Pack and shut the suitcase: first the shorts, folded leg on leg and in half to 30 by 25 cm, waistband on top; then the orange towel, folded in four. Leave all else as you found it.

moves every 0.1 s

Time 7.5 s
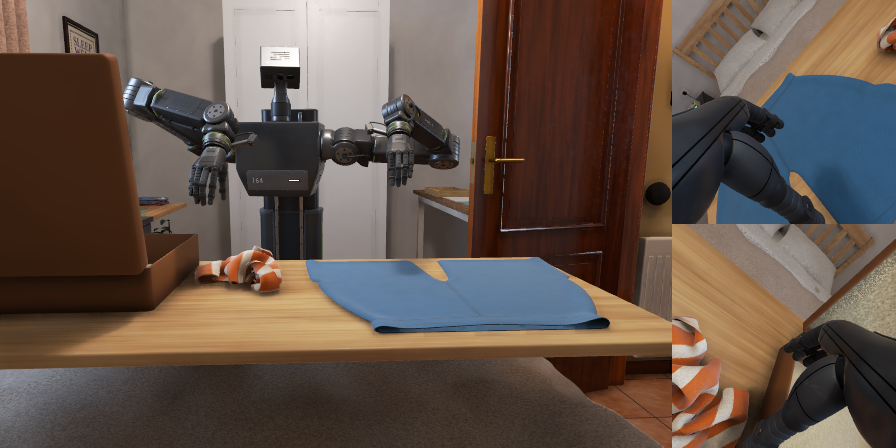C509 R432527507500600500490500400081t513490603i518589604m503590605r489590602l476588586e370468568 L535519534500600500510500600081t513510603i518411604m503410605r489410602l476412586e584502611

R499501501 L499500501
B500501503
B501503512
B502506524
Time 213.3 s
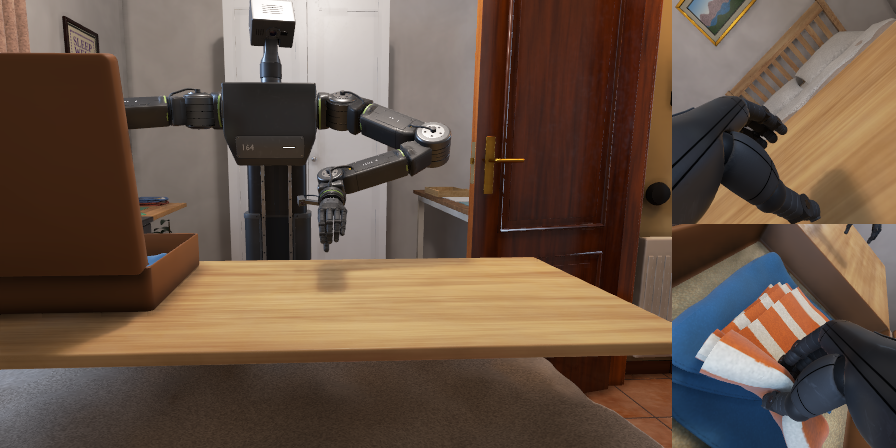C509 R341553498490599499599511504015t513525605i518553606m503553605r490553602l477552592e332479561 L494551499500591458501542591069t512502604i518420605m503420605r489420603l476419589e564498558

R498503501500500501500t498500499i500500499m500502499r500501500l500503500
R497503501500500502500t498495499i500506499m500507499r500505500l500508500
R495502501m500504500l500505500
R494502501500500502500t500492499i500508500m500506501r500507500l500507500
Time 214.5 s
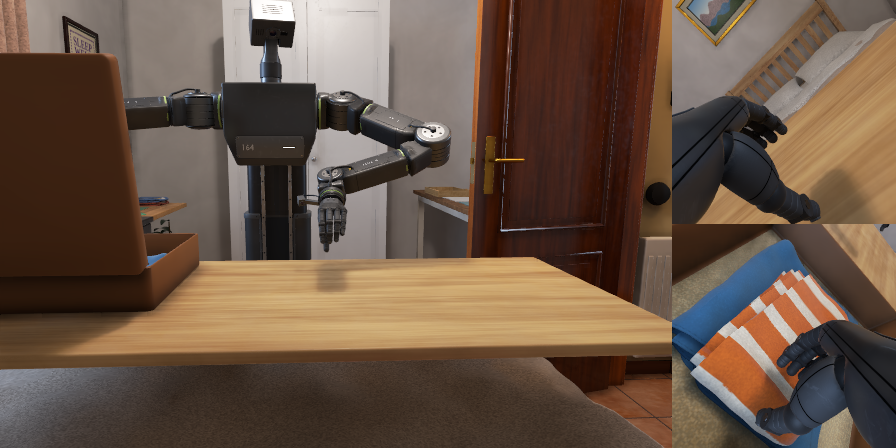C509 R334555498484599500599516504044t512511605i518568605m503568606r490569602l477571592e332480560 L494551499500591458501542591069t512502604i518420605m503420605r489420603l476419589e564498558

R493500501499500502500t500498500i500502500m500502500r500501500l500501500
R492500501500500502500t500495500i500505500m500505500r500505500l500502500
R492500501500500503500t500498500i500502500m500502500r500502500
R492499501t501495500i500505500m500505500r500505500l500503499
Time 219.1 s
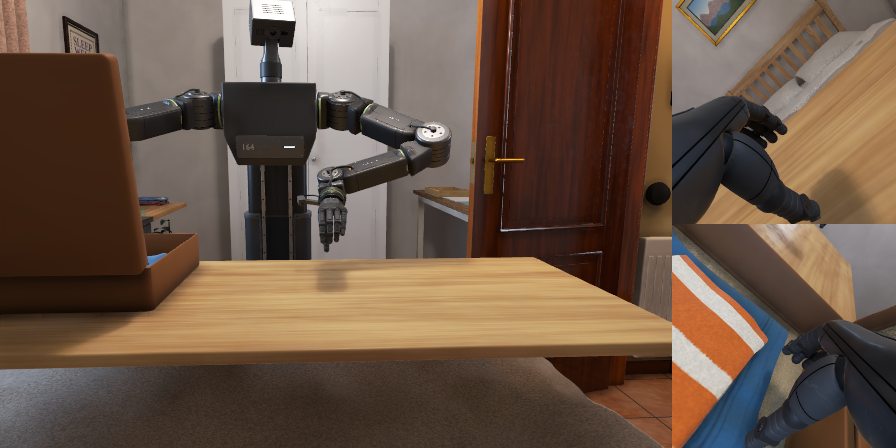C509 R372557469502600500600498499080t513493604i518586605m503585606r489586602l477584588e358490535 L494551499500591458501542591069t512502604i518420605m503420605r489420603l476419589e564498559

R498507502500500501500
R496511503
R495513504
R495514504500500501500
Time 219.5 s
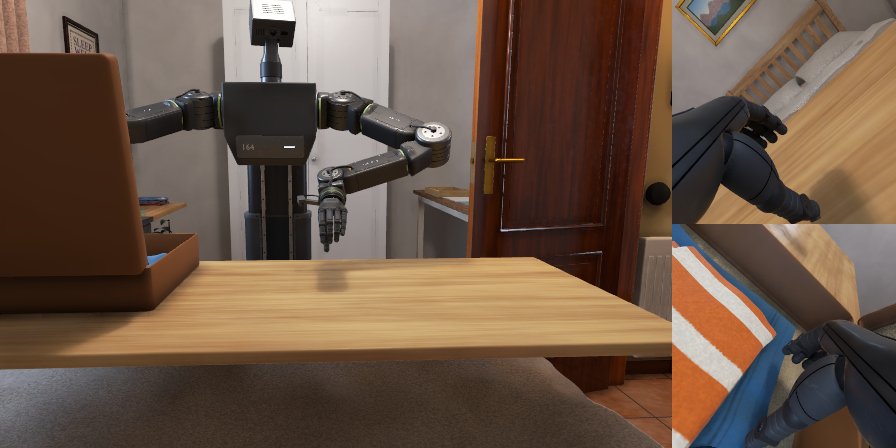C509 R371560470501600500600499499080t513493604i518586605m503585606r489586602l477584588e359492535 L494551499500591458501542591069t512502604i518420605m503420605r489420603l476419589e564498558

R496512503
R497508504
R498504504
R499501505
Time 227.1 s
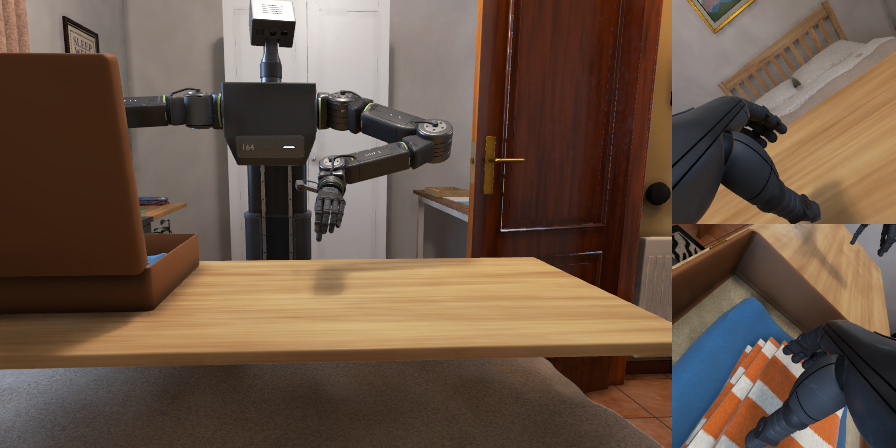C509 R371553509491600500600509497080t513493604i518586605m503586606r489586602l477584588e328477569 L490543494486591461494539592071t512503604i518419605m503419605r489419603l476419590e564495558

R500481505500503499500 L490480486502499513500
R500479508500503499500 L489480486502499514500
R500478512500503499500 L489479484502500515500
R499478515500503499500 L488478483502500515500t500501500m500499500r500499499e498489492
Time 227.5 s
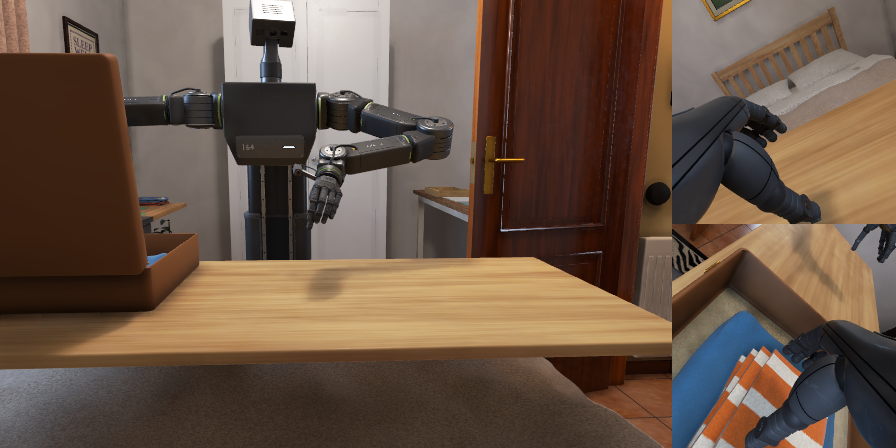C509 R371546511492600500600508494080t513493604i518586605m503586606r489586602l477584588e326476574 L486536489472589463487534593072t512503604i518418605m503418605r489418603l477419589e564493556

R499479518500503499500 L488477482502499516500
R498482520500504499500 L486476482502499516500i499499500l500498499
R498486521501504499500 L486476480503499516500
R498491522501504499500 L485476479503499516500i500499500m500499500r500499500l500498499
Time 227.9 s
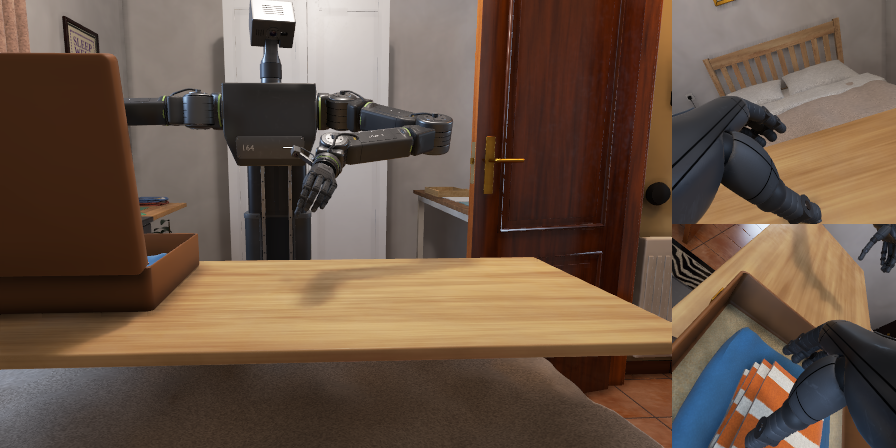C509 R370540517493600500599507490080t513493604i518586605m503586606r489586602l477584588e324475583 L480528482456583466480528594074t512504604i517417605m503418605r489417602l477419589e562491553

R498495523501504499500 L484476478503499517500
R498498525500505499500 L483476478502499517500t500501500
R497500527500505499500 L482475478502499517500
R497500528500505499500e498505534 L482475478502499517500l500498499e487494485
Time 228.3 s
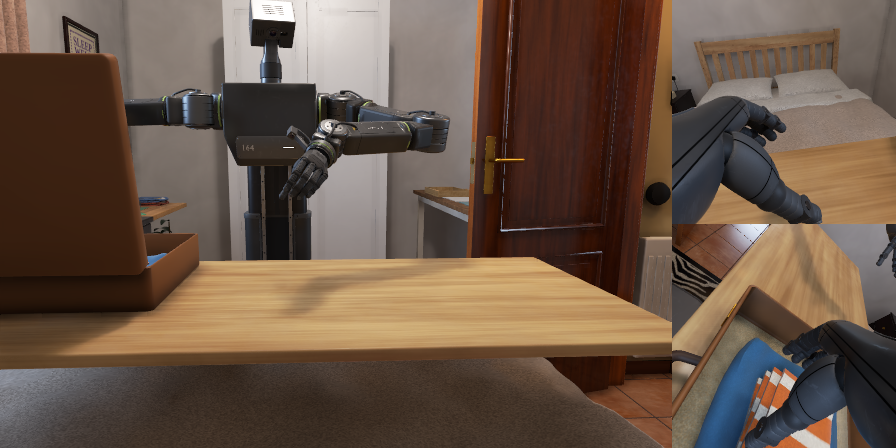C509 R369538525494600501599506484080t513493604i518586605m503586606r489586602l477584588e323475592 L474519474441574468475520595076t512505604i518417605m503417605r489416602l477418589e559490549

R496500529500505499500 L482476477503499517500
R496500529500505499500 L481476476503499517500i500499500m500499500r500499500
R496501530500505499500 L481476475503499517500
R496501530500505499500 L480476475502498517500
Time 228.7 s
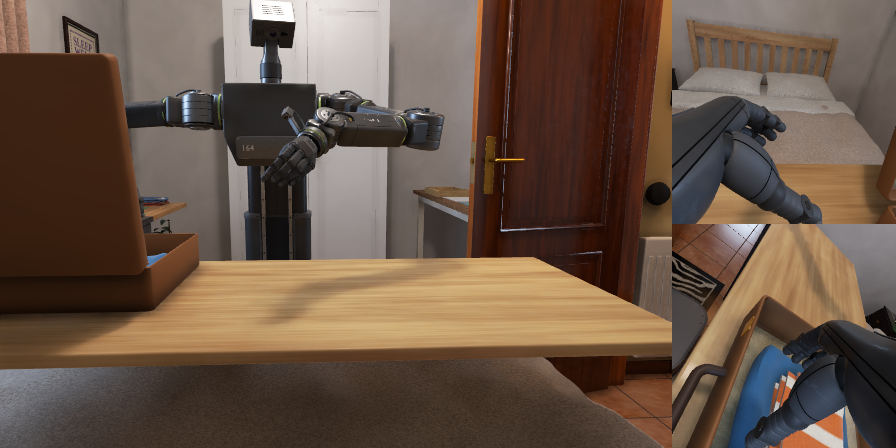C509 R368538535495600500598505478080t513493604i518586605m503586606r489586602l477584588e323477605 L467510466428563471471511595077t512505604i518416605m503416605r489416602l477417588e554489544

R496501529500505499500 L479476474502498517500
R496501528500505499500 L479477475502498517500t500501500l499498499
R496502527500505498500 L478478475502499516500
R497503525500504498500 L478479475502499516500m500499500e476495483
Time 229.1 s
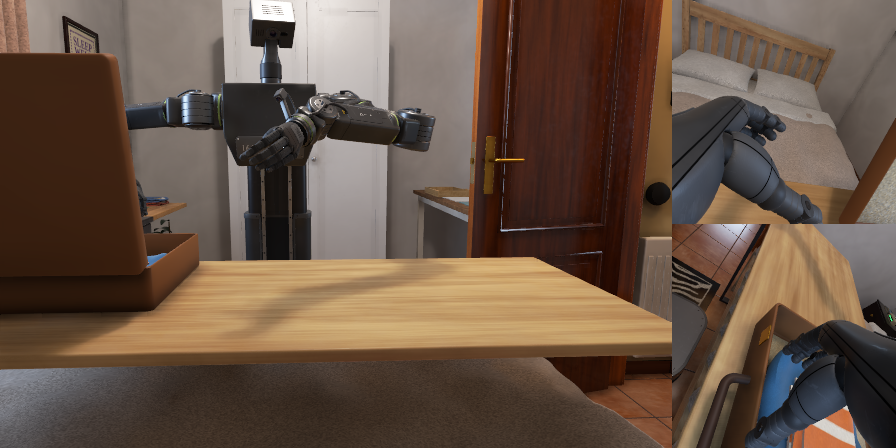C509 R366538543496600500596504473080t513493604i518586605m503586606r489586602l477584588e325477617 L460503458418550471468503595077t512506604i518416605m503416605r489416602l477417588e546490539

R497505524500504499500 L478480474502499516500
R497507523500503499500 L479480475502499515500i500499500r500499500
R497509523500503499500 L479480475502499515500
R498510522500503499500e510502523 L480481476502498514500
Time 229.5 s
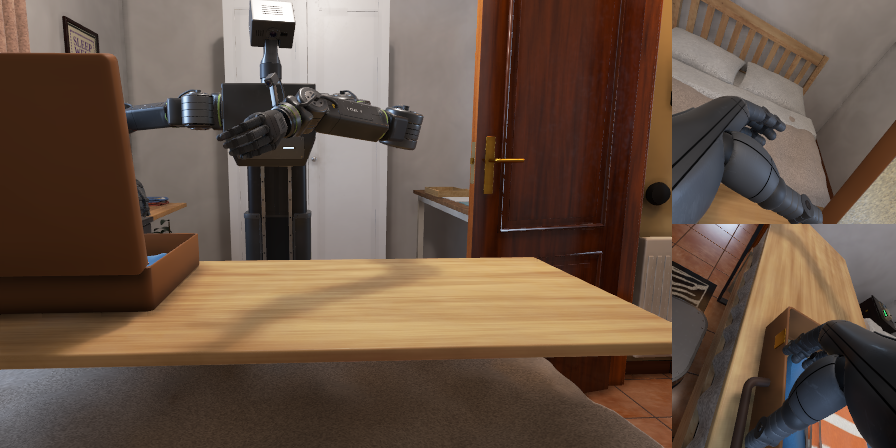C509 R365540552498600500595502469080t513493604i518586605m503586606r489586602l477584588e328477626 L451494448410533472468493594079t512506604i518415605m503415605r489415602l477416588e538489533

R498511521500503499500e510502522 L480483477502498513500
R498512519500503499500e510503520 L481484478502498512500
R498512518500503499500 L481485479502499512500
R498512517500503500500 L482486480502499511500t500501500
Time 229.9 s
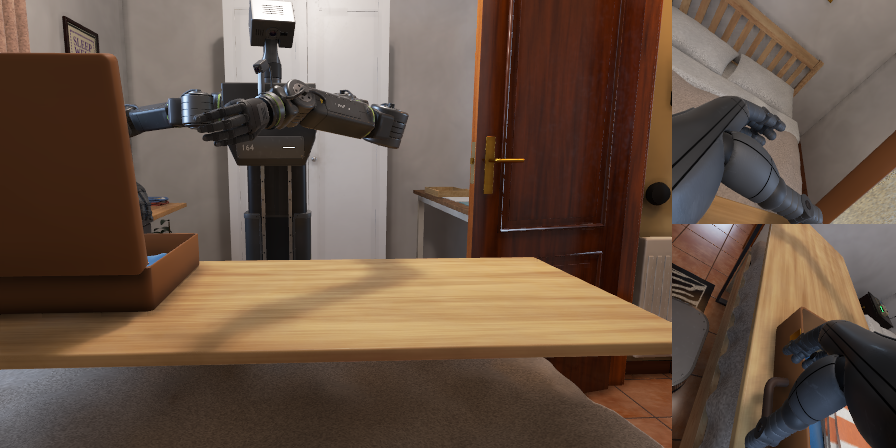C509 R364543558499600500594501465080t513493604i518586605m503586606r489586602l477584588e332478633 L444488441407522472468486594079t512506604i518415605m503415605r489415602l477416588e528487529

R498511516500503500500 L484487482502499510500
R498510514500502500500 L485488483501499509500
R499509513500502499500 L487489485501499509500
R499508511 L489491487501499507500
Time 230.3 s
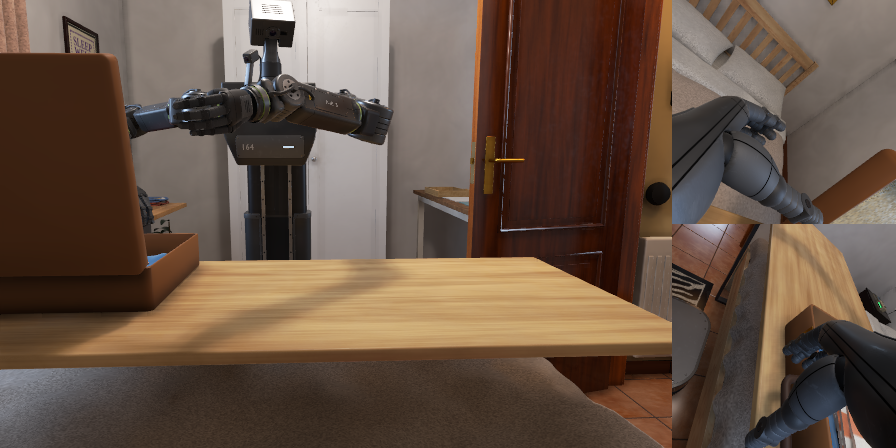C509 R363547563500600500593500462080t513493604i518586605m503586606r489586602l477584588e334477638 L438483434405510472470479593080t512507604i518415605m503415605r489415602l477416588e519485526

R500506508500501500500 L493494492501499505500
hold
hold
L501500501
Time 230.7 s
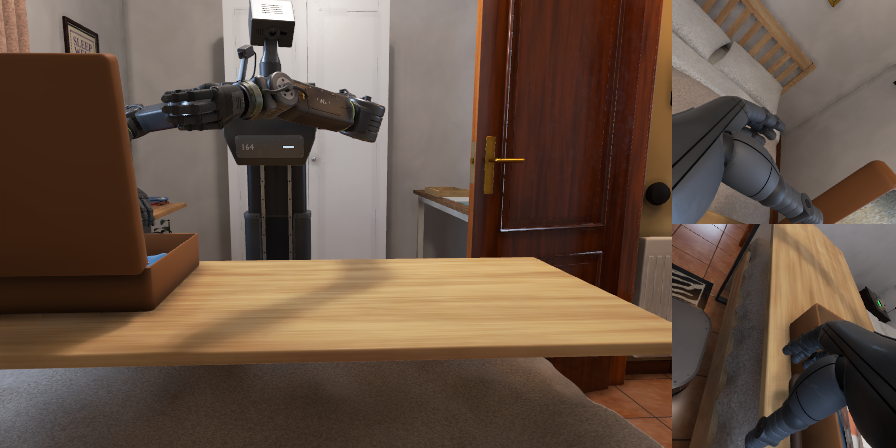C509 R363548565500600500592500462080t513493604i518586605m503586606r489586602l477584588e335477639 L436481431404506471471477593080t512507604i518415605m503415605r489415602l477416588e515484526

hold
hold
L496500501t500499500
L492500501499499500500i500502500m500501500r501500500l500499500
L487500502i500501500
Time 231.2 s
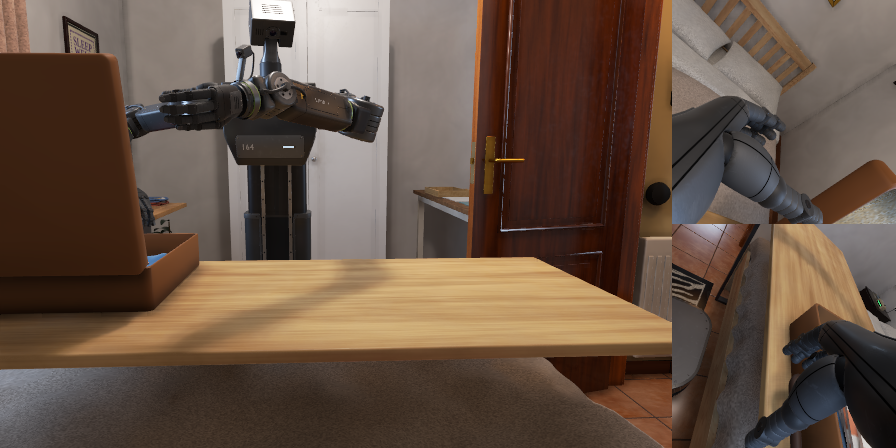C509 R363548565500600500592500462080t513493604i518586605m503586606r489586602l477584588e335477639 L434481431404506471470477593078t512506604i518415605m503415605r489415602l477416588e513484526

L484500502t500499500i500501500r500501500l500501500
L481500502499499500500l500501500
L479500502499498500500t500499500i500501500r500502500l500499500
L478500502t500494501i500504501m500502500l500500501
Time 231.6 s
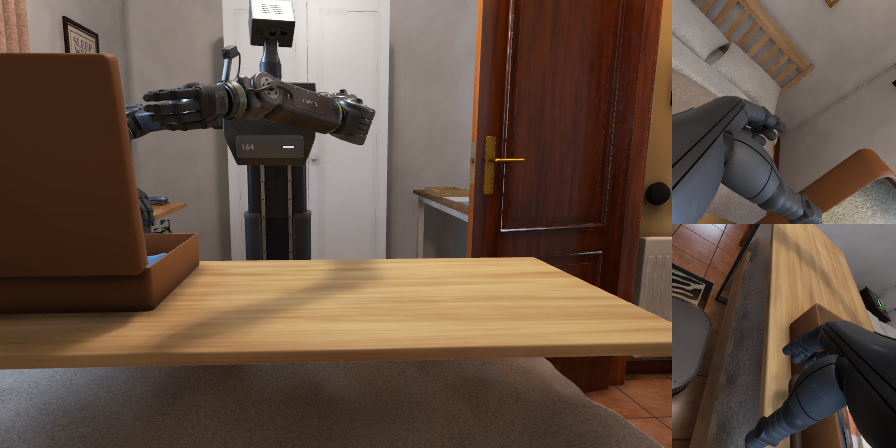C509 R363548565500600500592500462080t513493604i518586605m503586606r489586602l477584588e335477639 L428481431405506470469478593076t512505604i518416605m503416605r489416602l477416588e508485525

L476500502499498500500t500498500i500503500r500503500l500502501
L476500501t500493501i500504500
L476500501499499499500t501483501i500508501m500505500r500504500l500503501e474490499
L477500501t500498500i500502500e476485499
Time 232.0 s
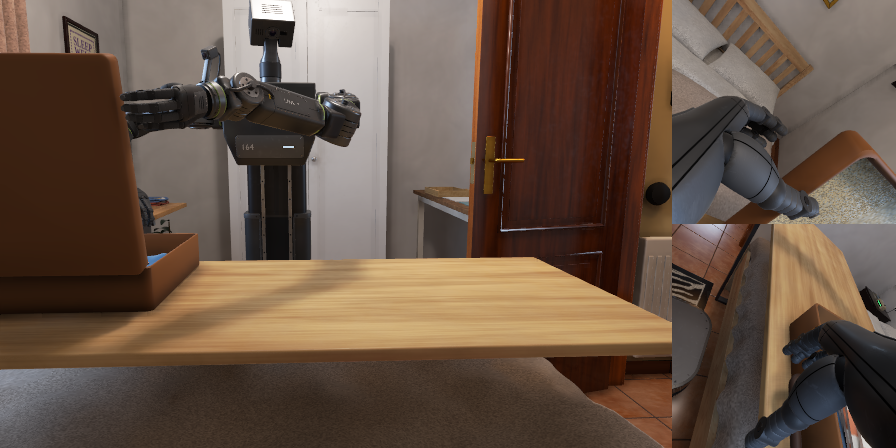C509 R363548565500600500592500462080t513493604i518586605m503586606r489586602l477584588e335477639 L421481431405506468468479592068t512500605i518421605m503418605r489419602l477421590e499485525

L478500501t500493500i500505500r500504500l500501500e477482500
L479500502t500507499i500498499m500502500e477483501
L481500502t500499500i500501500m500502500r500504500l499500500e477485502
L484499502t501485499i500507500m500506500e478487502
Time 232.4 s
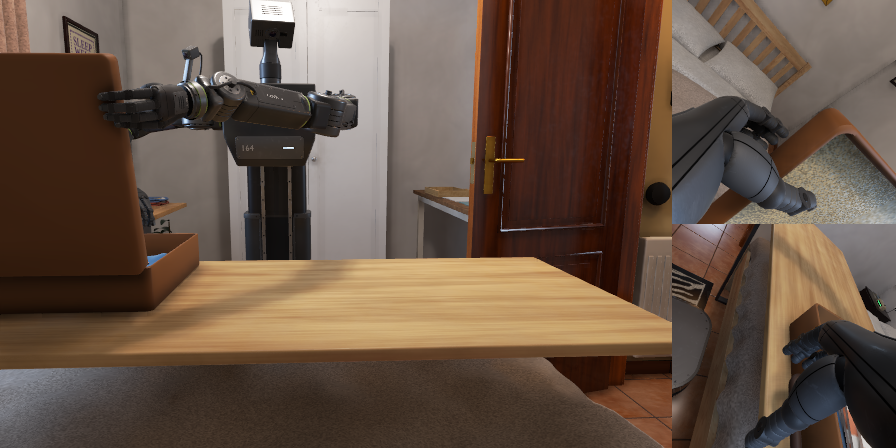C509 R363548565500600500592500462080t513493604i518586605m503586606r489586602l477584588e335478639 L412481431405506468468480592059t513495605i518424605m503423605r490423602l478425592e492480526

L488500501t500502499i499500500m500501500e481489503
L493500501t500490499i500508500m500505500
L497500502t499509499i500497499m500499500
hold
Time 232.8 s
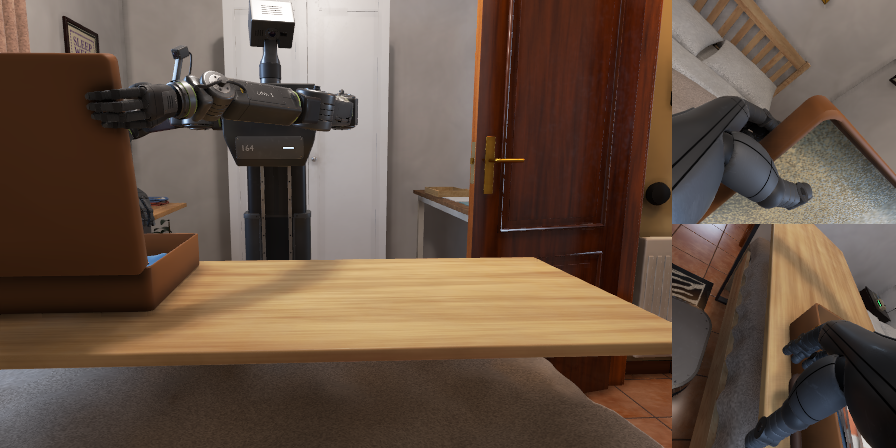C509 R363548565500600500592500462080t513493604i518586605m503586606r489586602l477584588e335478639 L408481431405506468467480592046t513488605i518430606m503427605r490425602l477426592e487478526

Lt500504500i500499500m500502500r500504500l499500500
hold
hold
Ll500499499
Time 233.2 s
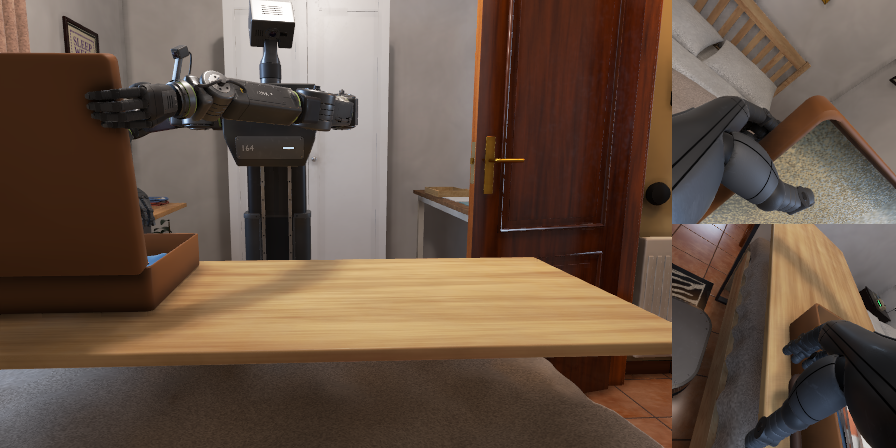C509 R363548565500600500592500462080t513493604i518586605m503586606r489586602l477584588e335478639 L408481431405507468467480592050t513492605i518429606m503429605r490429602l477428593e487478526

Ll500499499
hold
Ll500498499
Ll499498498
Ll499498498
Ll499497498
Ll499496497
L501500504l498495497
L501500506498500500500l499495497
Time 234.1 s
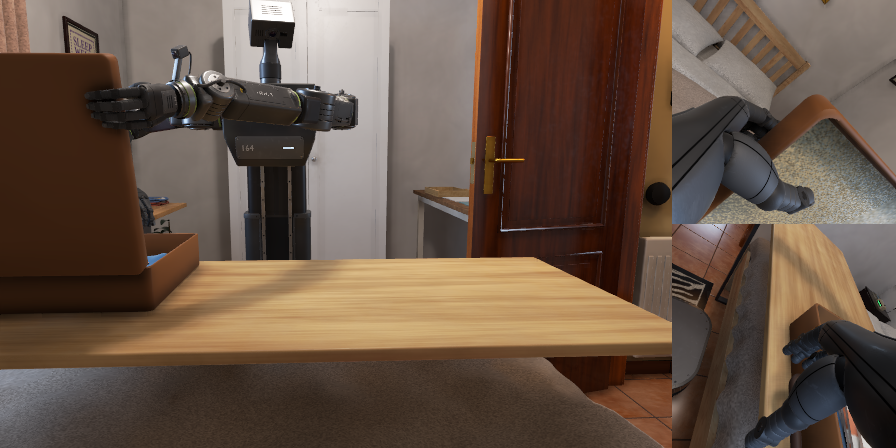C509 R363548565500600500592500462080t513493604i518586605m503586606r489586602l477584588e335478640 L408481431405507468467480592050t513492605i518429606m503429605r490429602l477425591e487478526

L501500508497501500500l500501500
L502499512496502501500l501503502
L502497515495502501500l501504502e518508498
L501497519493503501500e520509498
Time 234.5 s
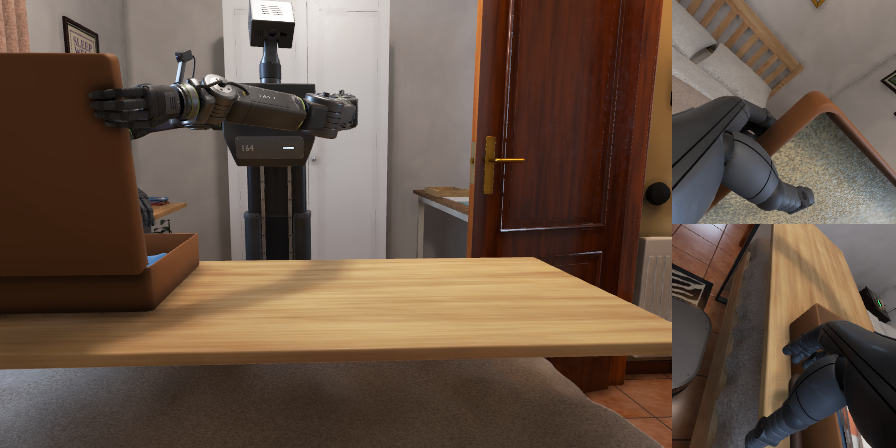C509 R363548565500600500592500462080t513493604i518586605m503586606r489586602l477584588e335478639 L408480434405505469469484594050t513492605i518429606m503429605r490429602l477425591e491482526

L500496521492504500500l500503501e518512499
L500497522492504500500
L501497522492504500500l500503501
L500498521492504501500
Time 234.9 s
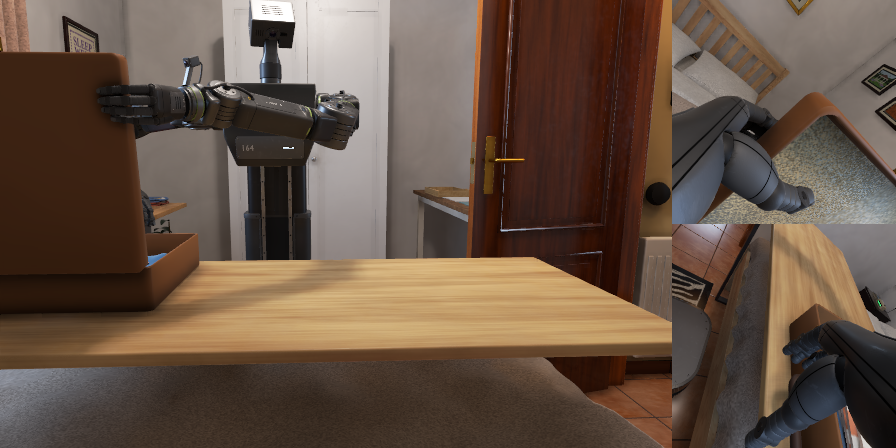C509 R363548565500600500592500462080t513493604i518586605m503586606r489586602l477584588e335478639 L408479441404503473473493596050t513492605i518429606m503429605r490429602l477427592e498488526

L501499519493504501500
L500499517494503501500
L501499513496502500500l500501500
L500500508497501500500
